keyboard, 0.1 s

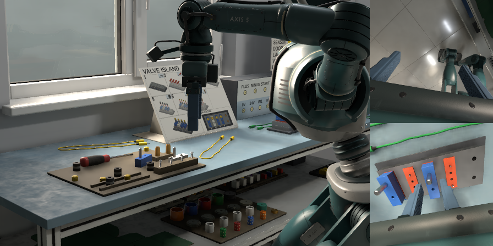R 469 384 2177, 0 100 2, 69 -1 72, 32. L 23 216 1073, 0 100 0, 8 0 100, 110. Base. Camera 475, 0 21 98, 100 -1 0

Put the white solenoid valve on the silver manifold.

R> a8 r19 s9
